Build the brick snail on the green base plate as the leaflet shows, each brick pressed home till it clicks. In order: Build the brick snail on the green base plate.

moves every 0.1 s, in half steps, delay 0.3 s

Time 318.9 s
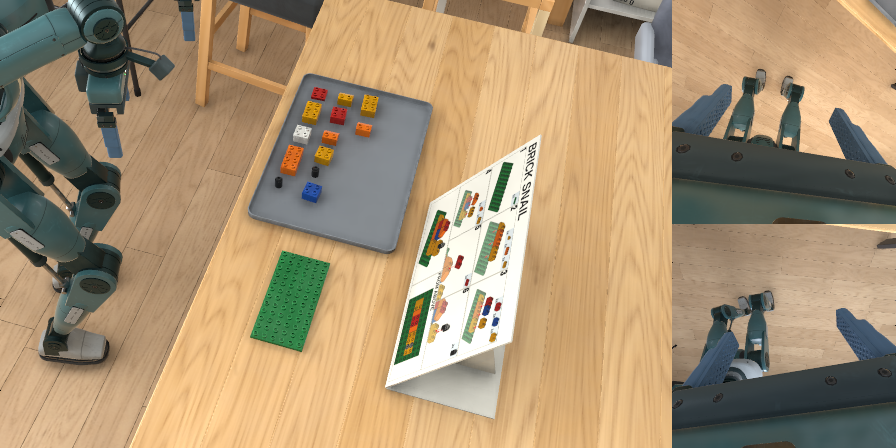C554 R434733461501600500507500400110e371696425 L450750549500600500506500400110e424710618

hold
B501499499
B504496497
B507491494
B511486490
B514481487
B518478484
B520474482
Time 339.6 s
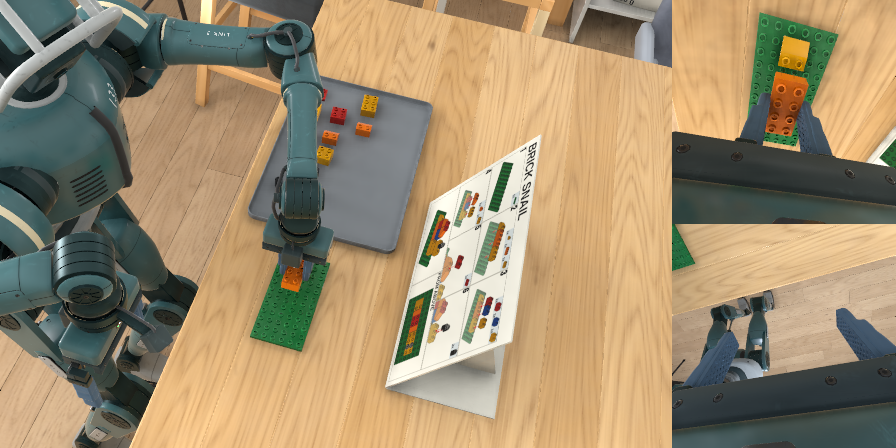C554 R450733361501600500472500404110e377696349 L506795435500600501596501473030e500731510

hold
hold
hold
hold
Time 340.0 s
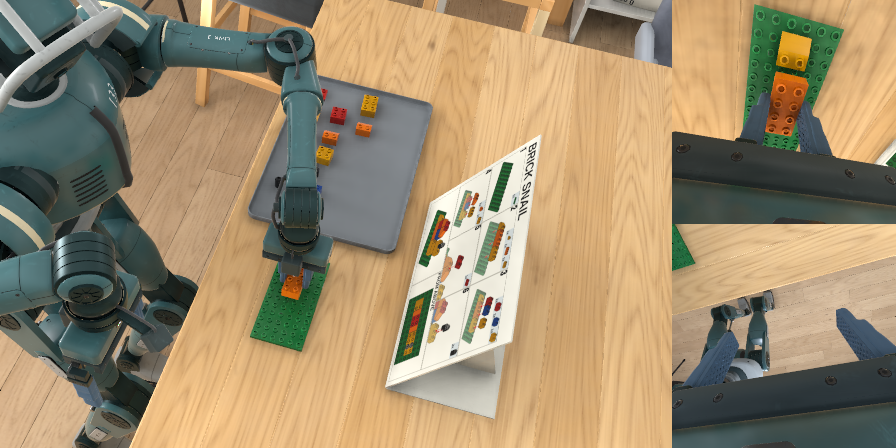C554 R450733361501600500472500404110e377696349 L506799434500600500596500473030e500734509

L500506500
L499512503
L499518503
L499520503
L501520502
L501518502
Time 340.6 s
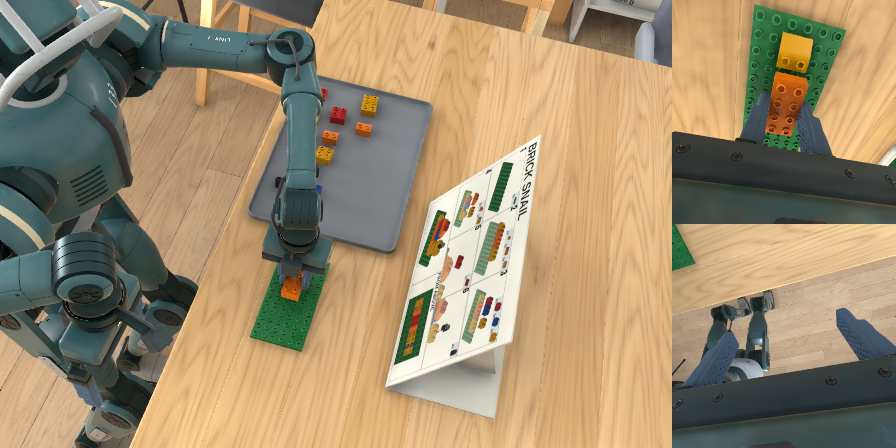C554 R450733361501600500472500404110e377696349 L506801434500600500596500473030e500735509

L501512502
L500508500
L500508500
L500508500
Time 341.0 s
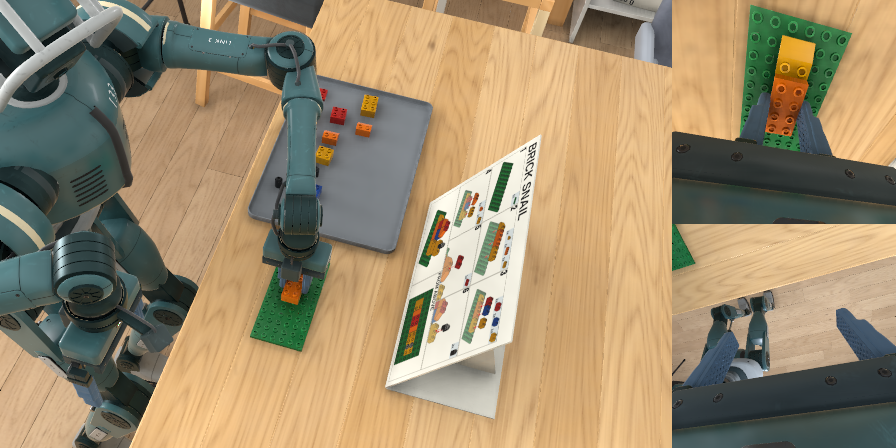C554 R450733361501600500472500404110e377696349 L506805435500600500596500473030e500737509

L500510500
L500514500
L500518500
L500524500
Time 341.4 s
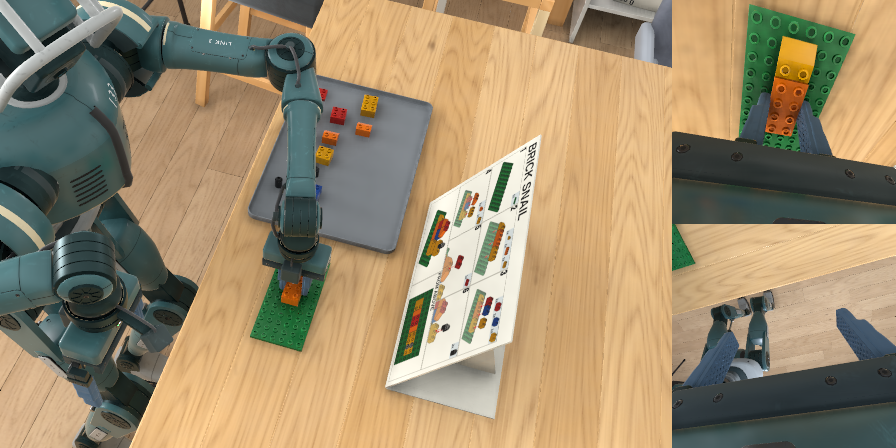C554 R450733361501600500472500404110e377696349 L506806435500600500596500473030e500738509

L500530500500500500500
L500532500502500499500
L501530502501500502500
L501530502499500503500
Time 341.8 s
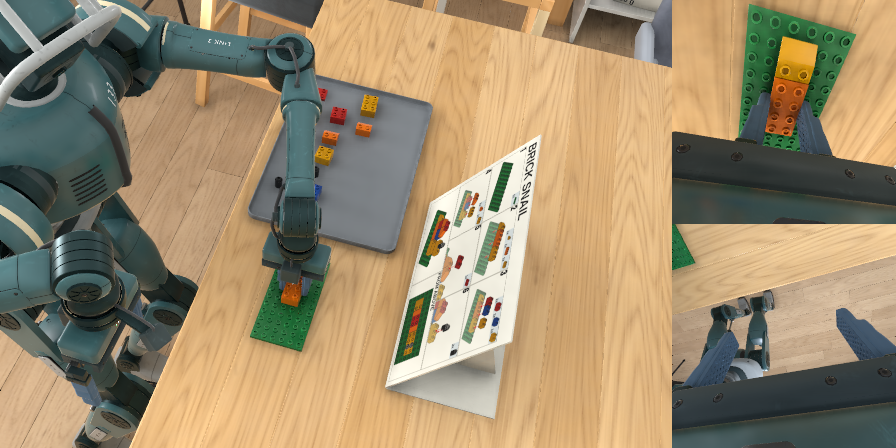C554 R449733361501600500472500404110e377696349 L506807435500600500596500474030e500738509

hold
L499528503498500501500
L500516500
L500504500
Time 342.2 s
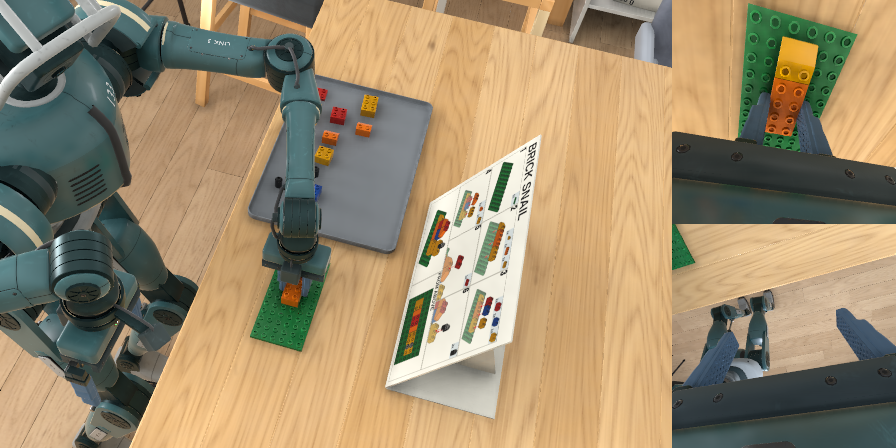C554 R449733361501600500472500404110e377696349 L506807435500600500596500473030e500738509

L500502500
L500500500503500501500
hold
hold
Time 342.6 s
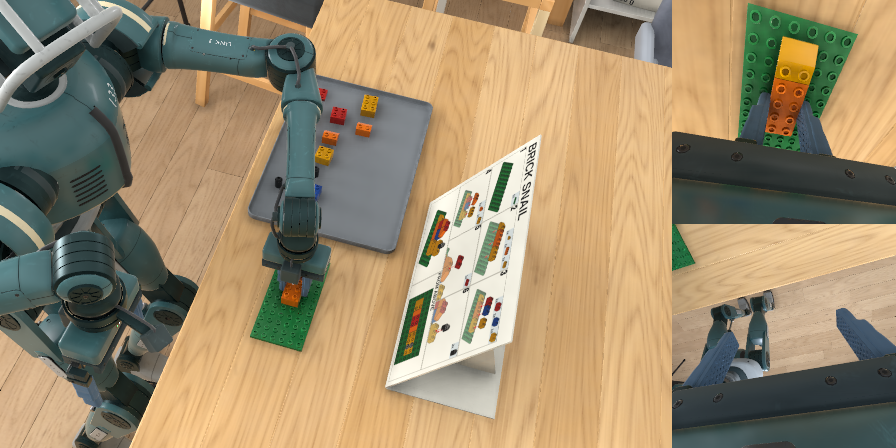C554 R450733361501600500472500404110e377696349 L506807434500600499596499473030e500738509

hold
hold
L499502503
L499504503
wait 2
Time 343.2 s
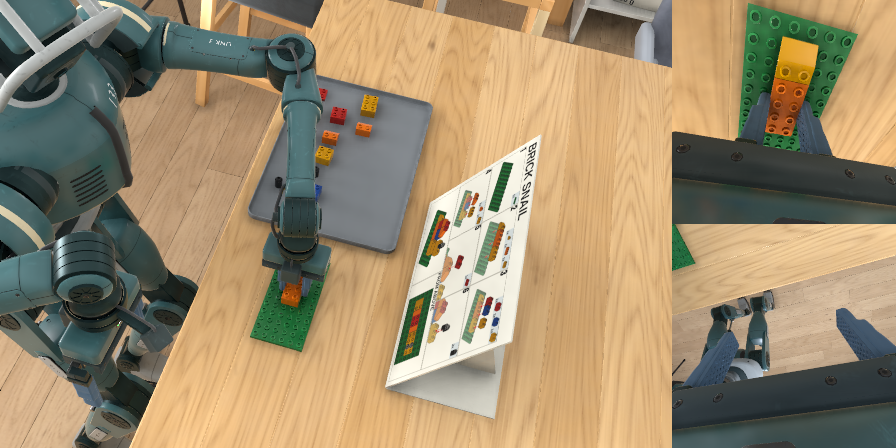C554 R450733361501600500472500404110e377696349 L506807435500600499596500473030e500738509

L501502502501500502515
hold
L500502500
L499500498502500499500
L500498500
